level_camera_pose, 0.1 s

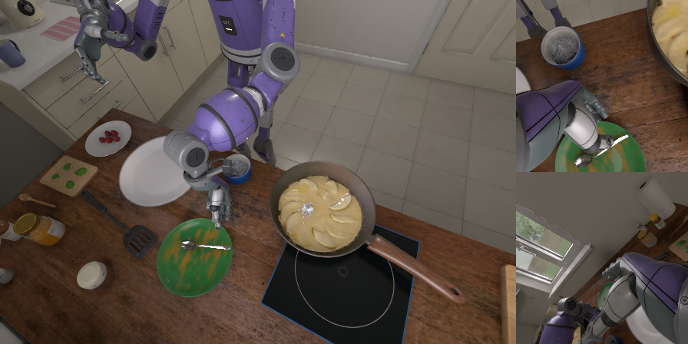R -393 313 553, 81 11 -58, -59 26 -76, 96, tips 15 -12 123, 21 106 124, 4 106 125, -13 107 122. L -146 578 223, 1 70 -71, -12 -71 -70, 30, tips 15 -24 124, 24 -69 126, 6 -69 125, -10 -40 66. Camera 1508, -8 85 53, 100 9 0
R402578388581511442441526424096t500500500i500500500m500500500r500500500 L463644306501570429488429430030t500500500i500500500m500500500r500500500

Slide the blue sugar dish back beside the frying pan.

L463639310504569427500427431031t500501500i500499500m500499500
